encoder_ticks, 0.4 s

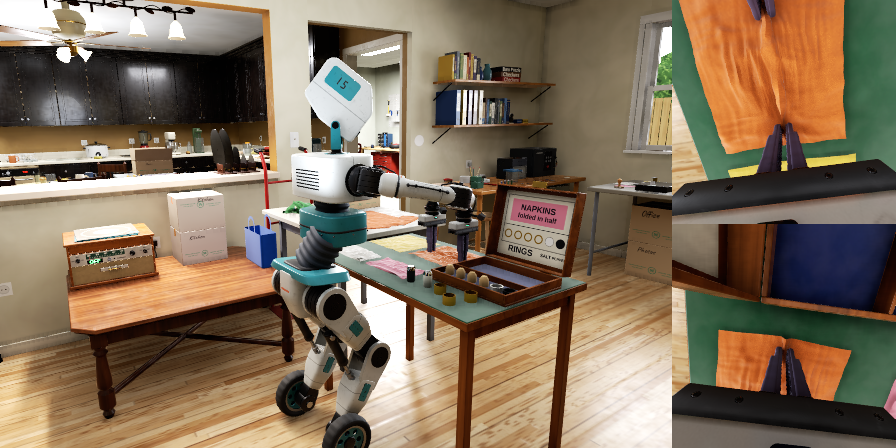R joints 76 33 -89 73 81 -81 -47, 551 -218 13, 0 0 -100, -100 5 0, 8. L joints 84 -10 -108 38 -80 75 -46, 560 -30 13, 0 0 -100, -100 6 0, 8. Torso joints 282. Base. Camera -909 -1458 578, 54 81 -21, 83 -56 -2
2918,2426,1036,2876,2969,1131,1516,8,3002,1940,815,2483,1139,2896,1526,8,282,0,0,2048

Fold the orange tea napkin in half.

2915,2424,1036,2871,2968,1134,1513,5,2998,1937,814,2476,1139,2895,1522,8,281,0,0,2048
